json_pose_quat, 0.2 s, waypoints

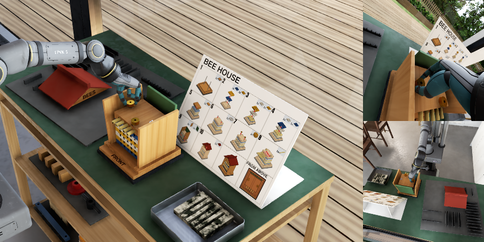R 578 -17 172, -1 2 -100, 84 -54 -2, 9, tips 12 25 104, 14 56 105, 5 38 53. Base. Camera -164 -1167 1131, 51 61 -60, 78 -63 1
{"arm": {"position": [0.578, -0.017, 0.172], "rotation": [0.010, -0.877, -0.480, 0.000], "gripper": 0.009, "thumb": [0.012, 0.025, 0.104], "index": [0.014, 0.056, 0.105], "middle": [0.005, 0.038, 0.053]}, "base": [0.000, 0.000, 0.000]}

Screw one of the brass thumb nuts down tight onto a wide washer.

{"arm": {"position": [0.578, -0.016, 0.172], "rotation": [0.000, -0.952, -0.305, -0.002], "gripper": 0.000, "thumb": [0.012, 0.027, 0.103], "index": [0.014, 0.052, 0.104], "middle": [0.005, 0.038, 0.054]}}
